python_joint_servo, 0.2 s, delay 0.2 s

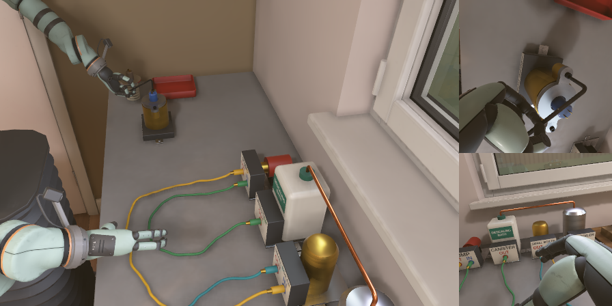R joints -14 40 1 140 48 -57 89, 383 -240 195, 36 70 -62, 89 -45 2, 81, tips 13 -10 103, 18 89 104, 3 90 105. L joints -17 93 -19 124 26 -8 -135, 384 357 154, 84 -54 -8, 4 -9 100, 0, tips 15 -31 90, 16 -43 92, 6 -38 52. Torso joints 263. Base. Camera 449 -720 751, 16 76 -63, 98 -21 1
right.servo_j([-0.247, 0.706, 0.024, 2.438, 0.842, -0.995, 1.553])
right.gripper.move(0.081)
right.move_thumb(0.013, -0.010, 0.103)
right.move_index(0.018, 0.089, 0.104)
right.move_middle(0.003, 0.090, 0.105)
left.servo_j([-0.304, 1.630, -0.340, 2.167, 0.455, -0.140, -2.355])
left.gripper.move(0.000)
left.move_thumb(0.015, -0.031, 0.090)
left.move_index(0.016, -0.043, 0.092)
left.move_middle(0.006, -0.038, 0.052)
torso.move(0.263)
base.move(0.000, 0.000, 0.000)

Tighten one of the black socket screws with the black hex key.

left.servo_j([-0.278, 1.615, -0.373, 2.155, 0.449, -0.140, -2.364])
left.move_thumb(0.017, -0.039, 0.086)
left.move_index(0.018, -0.035, 0.087)
left.move_middle(0.006, -0.038, 0.053)
